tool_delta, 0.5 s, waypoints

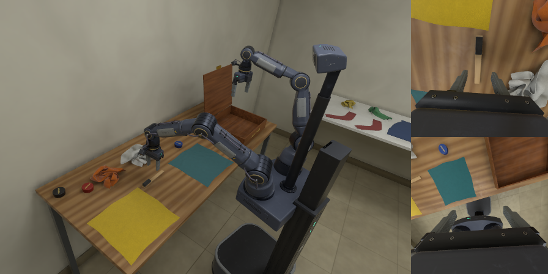R 261 552 1341, 0 100 0, 73 0 68, 110. L -192 909 1049, 0 100 0, -84 0 54, 55. Base. Camera 1006, 6 55 83, 99 -11 0

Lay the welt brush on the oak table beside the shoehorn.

R500501500 L502505516499500500500
